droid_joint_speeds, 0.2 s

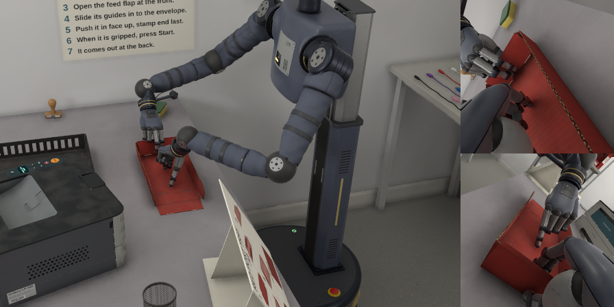R joints 31 35 -39 76 96 -69 -81, 506 -153 24, 4 26 -96, 0 97 26, 19, tips 16 30 124, 23 63 125, 6 65 125, -10 43 56, -21 40 54. L joints 33 23 -53 90 56 -58 -53, 501 13 12, 28 1 -96, 3 100 1, 62, tips 11 5 125, 11 -101 125, 6 -44 72, -10 -41 64, -21 -40 58. Torso joints 710. Base. Camera 894 1785 1176, -28 -81 -51, -95 31 3

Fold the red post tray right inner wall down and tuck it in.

[0.00, 0.00, 0.00, 0.00, 0.00, 0.00, 0.00, 0.81, 0.000, -0.006, 0.001, 0.001, 0.008, 0.001, 0.000, 0.000, 0.000, 0.000, -0.002, 0.006, 0.000, -0.002, 0.005, 0.00, 0.00, 0.00, 0.00, 0.00, 0.00, 0.00, 0.35, 0.000, -0.006, 0.000, 0.000, 0.000, 0.000, 0.000, 0.000, 0.000, 0.000, 0.000, 0.000, 0.000, 0.000, 0.000, 0.000, 0.000, 0.000, 0.00]
